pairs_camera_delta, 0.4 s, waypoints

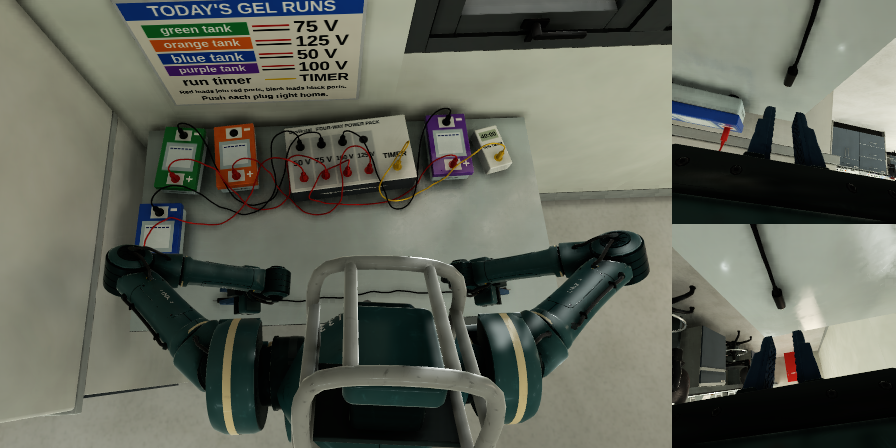R 427 159 1122, 70 20 69, -4 -95 32, 21. L -281 183 1114, -71 25 66, 6 95 -30, 21. Base. Camera 1193, 0 -30 -95

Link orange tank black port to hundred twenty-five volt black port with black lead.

R: position x=+12 y=+11 z=+38 rotation rx=+0.1 ry=-0.2 rz=+0.1 | L: position x=-17 y=+14 z=+38 rotation rx=+0.0 ry=+0.2 rz=+0.8 | base forward=+0 left=+0 turn_left=+0.0
